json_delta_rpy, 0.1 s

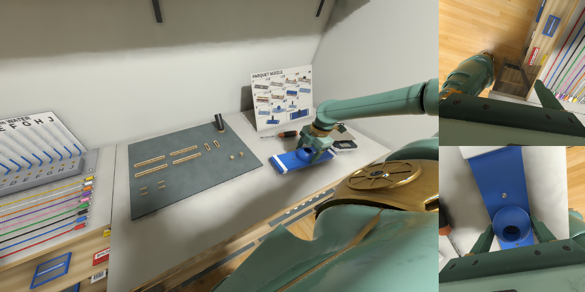R 277 -612 49, 0 -1 -100, -95 32 0, 74. L 409 354 160, 1 0 -100, 99 -15 1, 100. Base. Head -37 44. Camera 155 -50 520, 57 -43 -70, -60 -80 0

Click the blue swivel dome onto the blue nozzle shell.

{"right": {"position": {"x": 0.0, "y": 0.0, "z": 1.2}, "grip": 0.59}}
